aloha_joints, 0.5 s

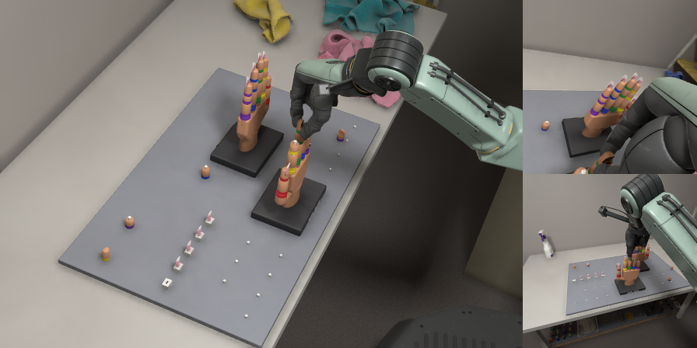R joints -13 0 125 -36 -101 60, 519 -10 214, 14 3 -99, 52 -85 5, 0, tips 19 42 147, 22 69 149, 8 54 76, -13 51 67. Torso joints 660. Base. Camera 523 1120 1154, 3 -73 -69, -98 -14 10
[-0.233, -0.007, 2.188, -0.623, -1.760, 1.041, 0.00, 0.019, 0.042, 0.147, 0.022, 0.069, 0.149, 0.008, 0.054, 0.076, -0.013, 0.051, 0.067, 0.660, 0.000, 0.000, 0.000]

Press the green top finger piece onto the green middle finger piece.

[-0.233, 0.000, 2.186, -0.623, -1.774, 1.032, 0.03, 0.019, 0.039, 0.148, 0.021, 0.071, 0.150, 0.008, 0.054, 0.076, -0.013, 0.050, 0.068, 0.660, 0.000, 0.000, 0.000]
